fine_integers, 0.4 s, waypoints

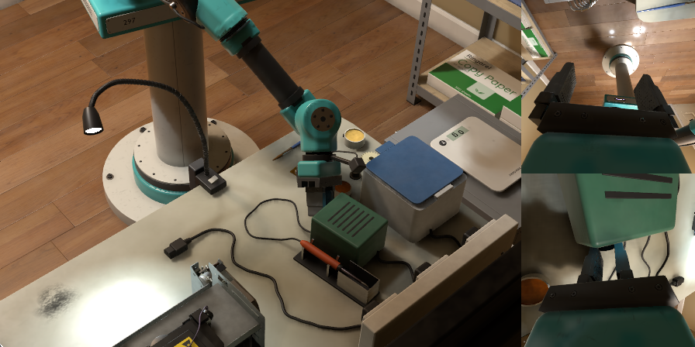R 914 -5 36, 63 -25 -74, 33 -77 54, 22. L 583 294 349, 0 0 -100, 0 -100 0, 94. Camera 1968 -631 1363, -64 30 -71, 42 91 0
91450,-504,3552,24788,7111,7932,2170,58345,29411,34926,31415,0,5,9400

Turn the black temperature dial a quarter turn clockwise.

91502,-591,3532,28017,6813,7916,1412,58358,29409,34920,31415,0,2,9400
